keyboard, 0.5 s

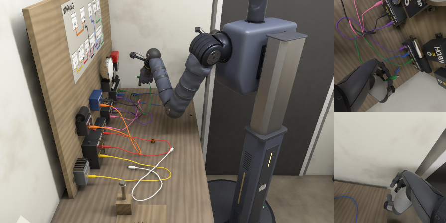R 165 566 1566, -54 84 -6, 17 18 97, 11, tips 17 28 107, 17 66 108, 6 43 74, -10 41 66, -21 39 59. L -145 618 1438, -25 42 87, 17 -87 47, 0, tips 18 -38 106, 18 -60 107, 7 -45 63, -10 -43 56, -22 -42 51. Base. Camera 781, 1 51 86, 100 -1 0

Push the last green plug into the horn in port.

L> a60 r8 k1 q18
